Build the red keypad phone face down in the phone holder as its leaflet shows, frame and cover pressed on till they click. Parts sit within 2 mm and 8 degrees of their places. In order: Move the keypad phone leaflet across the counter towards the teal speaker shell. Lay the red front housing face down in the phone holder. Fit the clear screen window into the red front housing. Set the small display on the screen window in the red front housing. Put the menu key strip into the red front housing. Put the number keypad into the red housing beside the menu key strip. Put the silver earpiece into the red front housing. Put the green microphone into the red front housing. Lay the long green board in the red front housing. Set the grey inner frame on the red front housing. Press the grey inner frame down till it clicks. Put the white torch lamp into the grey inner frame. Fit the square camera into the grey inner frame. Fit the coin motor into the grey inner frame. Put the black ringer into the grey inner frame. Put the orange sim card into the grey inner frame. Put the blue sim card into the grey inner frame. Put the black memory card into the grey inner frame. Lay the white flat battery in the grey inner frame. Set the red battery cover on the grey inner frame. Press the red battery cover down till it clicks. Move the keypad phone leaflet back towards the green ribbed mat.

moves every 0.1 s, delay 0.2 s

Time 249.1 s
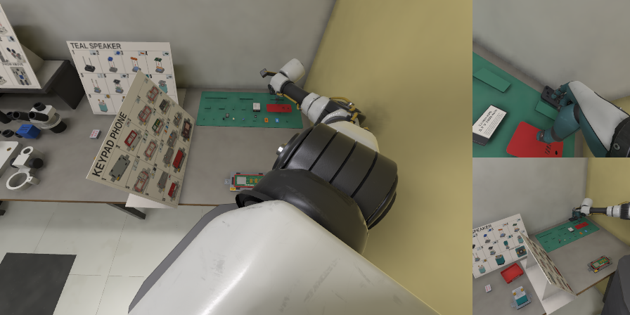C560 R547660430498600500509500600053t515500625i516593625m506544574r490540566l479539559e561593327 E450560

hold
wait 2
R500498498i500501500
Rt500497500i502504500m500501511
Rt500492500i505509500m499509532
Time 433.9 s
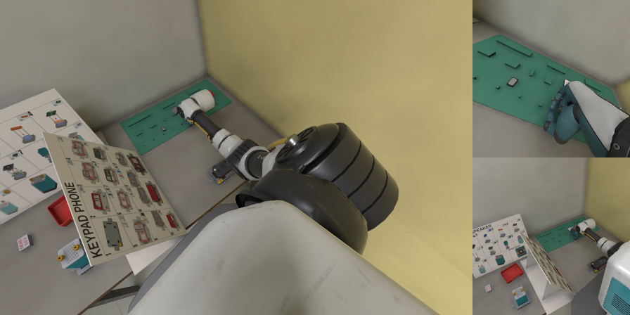C560 R440671397481598490444498583000t518534606i519555608m507544568r490541561l478541555e505617314 E450560

R500491498
hold
hold
hold
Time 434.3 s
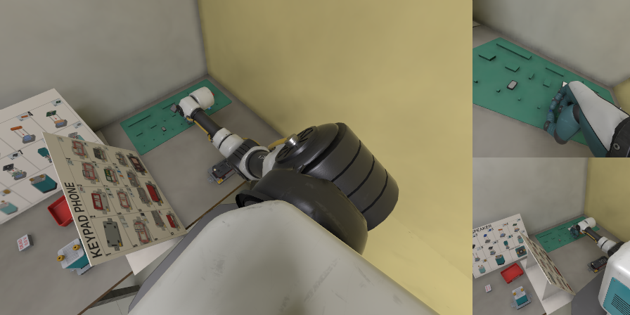C560 R440669397481598490444498583000t518534606i519555608m507544568r490541561l478541555e506617314 E450560

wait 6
R501490498
R503483495
R509485485
R516492473499499500500
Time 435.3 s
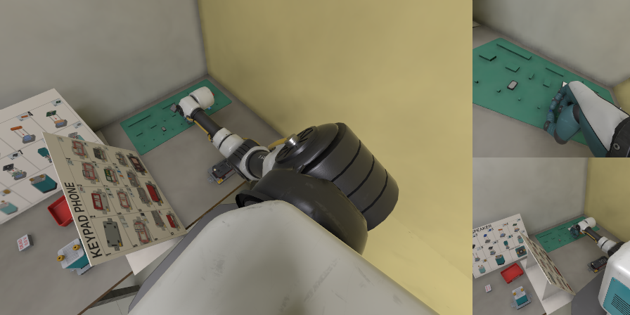C560 R440667396481598490444498583000t518534606i519555608m507544568r490541561l478541555e507618313 E450560

R524496462499498499500
R528497456500498499500
R530499452500498500500
R530499451499498500500
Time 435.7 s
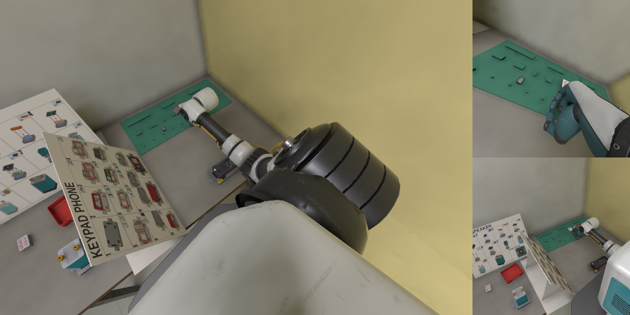C560 R449664382482598489443498582000t518534606i519555608m507544568r490541561l478541555e521624304 E450560

R530499451499498499500i501497498m500500499r500501499
R531499451499498499500t500503499i501496498
R530499452500498500500m500500499r500501498l501500499
R529499452500498500500m500500499
